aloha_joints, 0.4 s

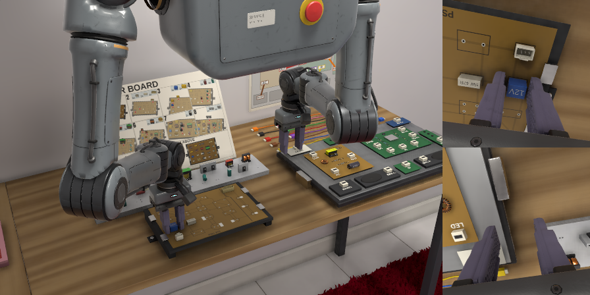R joints -14 -4 19 102 -25 -87 6, 330 -319 92, 0 0 -100, 0 100 0, 42. L joints -18 17 -36 99 -8 -74 47, 221 107 28, 1 0 -100, 0 100 0, 28. Torso joints 656. Base. Camera -787 451 840, 79 -38 -49, -45 -89 -2
[-0.317, 0.300, -0.634, 1.736, -0.144, -1.294, 0.827, 0.30, -0.245, -0.064, 0.328, 1.783, -0.436, -1.527, 0.104, 0.44, 0.656, 0.000, 0.000, 0.000]

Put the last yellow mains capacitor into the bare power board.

[-0.333, 0.300, -0.617, 1.783, -0.154, -1.329, 0.823, 0.30, -0.245, -0.064, 0.328, 1.783, -0.436, -1.527, 0.104, 0.44, 0.656, 0.000, 0.000, 0.000]
